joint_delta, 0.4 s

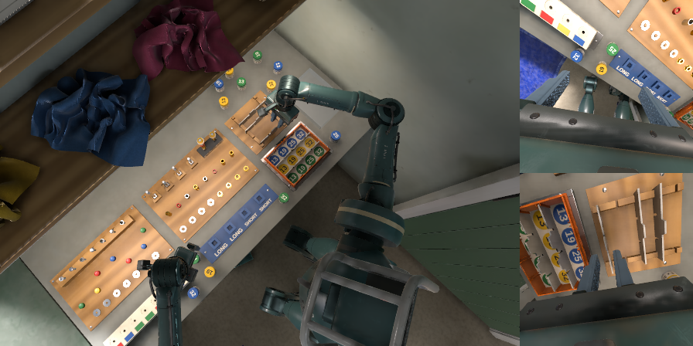R joints 60 84 -59 94 -84 86 -58, 410 -475 99, 7 16 -98, 92 -39 0, 22. L joints 108 26 -91 89 106 -97 64, 472 90 232, 0 0 -100, 0 -100 0, 110. Torso joints 276. Base. Camera 292 -33 1239, 9 -21 -97, -93 -38 0

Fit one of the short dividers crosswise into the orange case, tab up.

R453478473499478427509500
